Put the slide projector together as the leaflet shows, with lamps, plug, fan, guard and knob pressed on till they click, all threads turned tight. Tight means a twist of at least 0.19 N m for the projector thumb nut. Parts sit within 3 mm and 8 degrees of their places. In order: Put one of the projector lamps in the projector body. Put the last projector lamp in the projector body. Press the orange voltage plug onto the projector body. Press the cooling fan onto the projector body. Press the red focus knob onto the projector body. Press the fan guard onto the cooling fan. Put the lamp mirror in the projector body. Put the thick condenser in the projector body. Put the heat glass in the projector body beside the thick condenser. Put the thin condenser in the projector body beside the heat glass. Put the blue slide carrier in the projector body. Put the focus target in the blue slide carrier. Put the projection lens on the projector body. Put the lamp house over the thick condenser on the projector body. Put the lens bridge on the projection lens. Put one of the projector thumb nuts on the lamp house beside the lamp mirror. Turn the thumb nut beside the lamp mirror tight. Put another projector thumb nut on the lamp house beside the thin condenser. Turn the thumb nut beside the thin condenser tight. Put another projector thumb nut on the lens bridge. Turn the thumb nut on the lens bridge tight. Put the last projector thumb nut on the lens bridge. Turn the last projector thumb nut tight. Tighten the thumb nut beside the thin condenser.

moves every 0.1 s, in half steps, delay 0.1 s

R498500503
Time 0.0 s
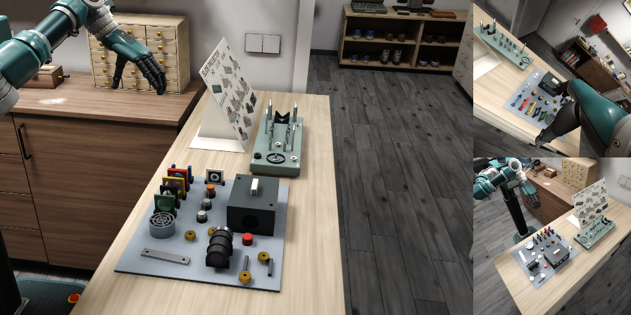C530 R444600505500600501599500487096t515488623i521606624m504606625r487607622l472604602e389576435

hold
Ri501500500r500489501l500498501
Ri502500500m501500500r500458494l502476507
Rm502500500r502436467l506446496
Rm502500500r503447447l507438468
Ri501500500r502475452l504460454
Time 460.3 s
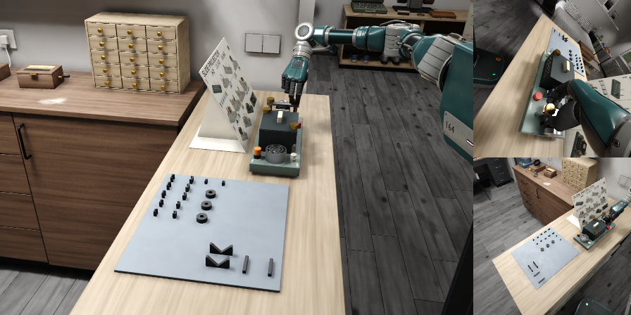C530 R559648607500600500461500408020t515531625i524565625m506567625r490540566l478539559e630589584

R502498497t501514495i499494498m500492497r500500498l501501498
Rt502522492i498490497m499488496r500500497l501501497
Rt502522492i498489497
Rt502519494i498491498m500490497r500500497l501501497
Rr500500497
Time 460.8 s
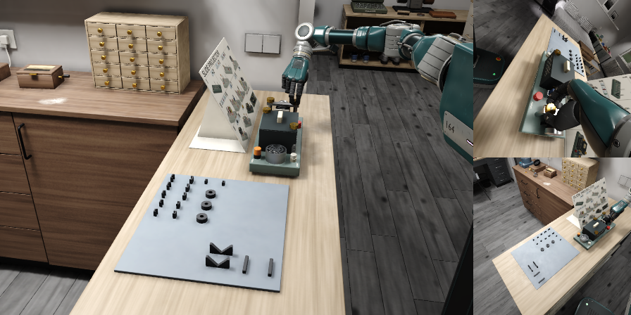C530 R559648607500600500461500408017t516533624i523564625m506566625r490541562l479540556e630589584

Ri499492497m500490496l500501498
Rt501518493r500500497l500500498
hold
R500498497500508500500r500501497l500501498
R498498499500520500500
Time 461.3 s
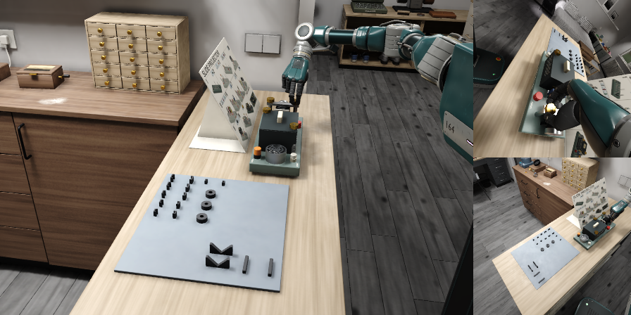C530 R559648607500600500459500409017t516533624i524563625m506566625r490541559l478540553e631589584

R497498500500536500500t501520493i498491497r500501498l500501498
R499498502499548502500t502523492i498490497m500488496r500501498
R499498502499558502500t503525490i498488496m500486495
R499500502500562500500t503526489i498487496m499485494
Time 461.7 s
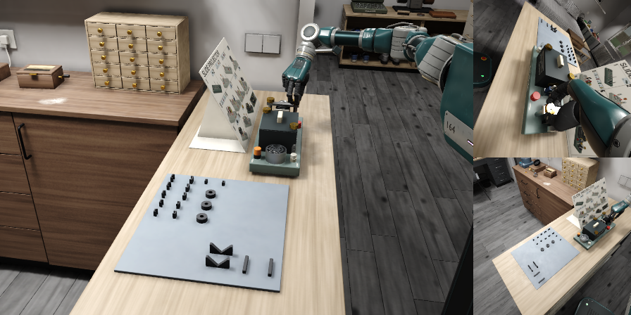C530 R559648607500600499432499426017t514534624i524563625m507567626r490542557l478541551e640592583

R500500503500564500500r500501499e553518487
R500500503500564500500t505525489i497488496
R500500503499566502500
R503500502502568501500t509524490i496487495m500484493
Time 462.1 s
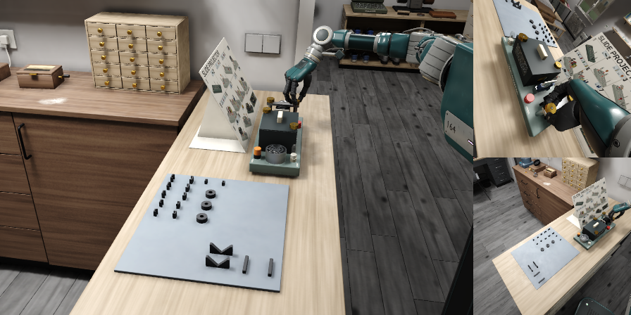C530 R559648607500600499407500464016t511535623i525564625m506567625r490543556l478541551e651594580

R504500501502566501500
R504500501500562500500e537486488
R506500502500548500500
R504500501500526500500t512524491i495484495
